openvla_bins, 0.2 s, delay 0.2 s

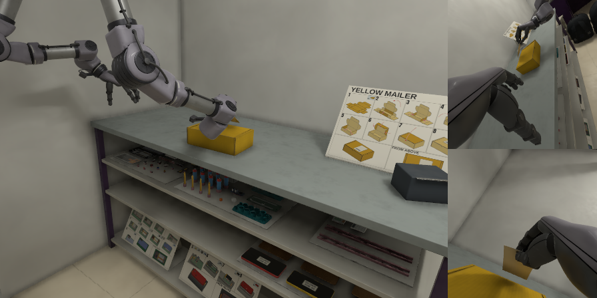R -8 -156 1155, 6 12 99, 30 -95 10, 0, tips 15 40 124, 21 51 124, 5 51 126, -11 52 121, -28 49 109. L -437 -207 1263, 15 86 48, -99 10 12, 96, tips 15 12 123, 26 -105 124, 5 -106 125, -16 -106 122, -40 -102 103. Base. Camera 406, 3 -94 -34

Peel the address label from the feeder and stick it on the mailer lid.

123 141 126 128 128 128 0 128 128 128 128 128 128 128 128 128 128 128 128 128 128 128 128 128 128 128 128 128 255 128 128 128 128 128 128 128 128 128 128 128 128 128 128 128 128 128 128
